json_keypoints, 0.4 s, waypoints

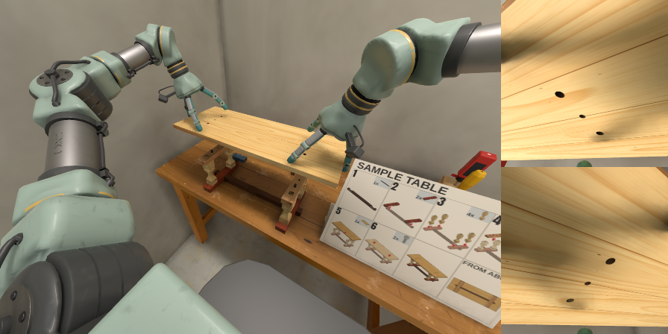R 510 98 316, 17 33 -93, -4 95 32, 142, tips 0 -88 144, 71 41 147, -71 41 147. L 510 502 314, 17 -33 -93, 5 94 -32, 142, tips 0 88 144, 72 -41 147, -71 -41 147. Base. Head 32 40. Camera 98 50 575, 65 40 -65, 53 -85 0
{"right": {"points": [490.0, 58.5, 427.2, 512.9, 21.0, 289.3, 506.7, 174.2, 341.8], "thumb": [0.0, -87.5, 144.2], "index": [71.3, 40.6, 146.9], "middle": [-70.8, 41.3, 146.6]}, "left": {"points": [490.2, 541.1, 425.9, 514.2, 578.3, 288.1, 506.4, 425.2, 340.6], "thumb": [0.0, 88.4, 143.8], "index": [71.6, -41.3, 146.6], "middle": [-70.9, -41.1, 146.7]}, "base": [0.0, 0.0, 0.000], "head": [0.557, 0.701]}

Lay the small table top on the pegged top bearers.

{"right": {"points": [483.8, 70.8, 375.1, 508.1, 39.5, 237.5, 499.5, 185.9, 291.3], "thumb": [0.0, -49.3, 153.0], "index": [70.3, 39.9, 146.8], "middle": [-71.0, 41.3, 146.9]}, "left": {"points": [486.6, 535.1, 375.6, 510.9, 567.0, 237.7, 500.5, 419.3, 291.8], "thumb": [0.0, 50.5, 152.5], "index": [70.6, -40.8, 146.6], "middle": [-70.7, -41.1, 146.8]}, "base": [0.0, 0.2, 0.001]}
